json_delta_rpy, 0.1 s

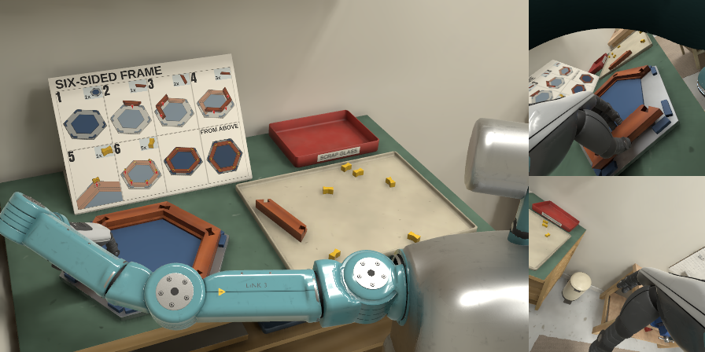R 371 -333 300, 0 0 -100, 100 0 0, 96, tips 15 -12 123, 21 106 124, 4 106 125. L 281 705 50, 4 -5 -100, -77 64 -7, 23, tips 15 -28 124, 21 -66 125, 4 -66 125. Base. Camera -648 448 891, 83 -4 -56, -3 -100 3

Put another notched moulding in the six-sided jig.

{"left": {"position": {"x": -0.1, "y": 0.6, "z": -2.2}, "grip": 0.09}}
